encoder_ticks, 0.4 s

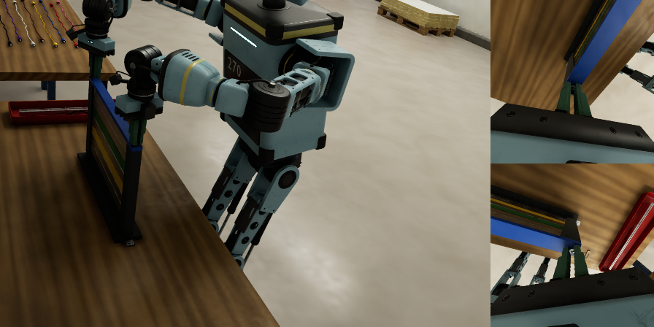R joints 114 38 -105 92 -80 84 21, 498 -214 321, -1 -1 -100, 52 -86 0, 9. L joints 103 41 -89 93 92 -92 -20, 498 221 321, 0 0 -100, -95 -30 0, 8. Torso joints 504. Base. Camera 889 1297 946, -49 -72 -49, -87 46 20
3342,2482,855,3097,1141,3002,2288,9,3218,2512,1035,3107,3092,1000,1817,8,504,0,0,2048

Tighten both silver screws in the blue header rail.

3365,2474,821,3094,1160,2976,2872,6,3216,2512,1036,3106,3091,999,1224,6,504,0,0,2048
